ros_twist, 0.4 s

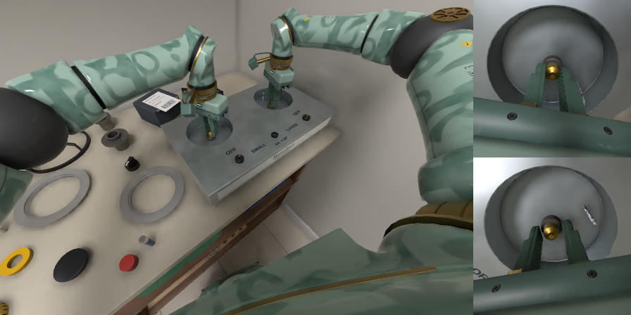R 609 -349 61, -1 1 -100, 100 -7 -1, 28. L 540 -90 65, -1 0 -100, 77 63 0, 18. Base. Camera 178 -28 405, 55 -23 -80, -38 -93 0

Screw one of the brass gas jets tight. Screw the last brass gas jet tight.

right_twist: {linear: {x: 0.000, y: 0.000, z: 0.000}, angular: {x: 0.00, y: 0.00, z: 0.00}}
right_gripper: {position: 0.009}
left_twist: {linear: {x: 0.000, y: 0.000, z: 0.000}, angular: {x: 0.00, y: 0.00, z: 0.00}}
left_gripper: {position: 0.009}
cmd_vel: {linear: {x: 0.000, y: 0.000}, angular: {z: 0.000}}
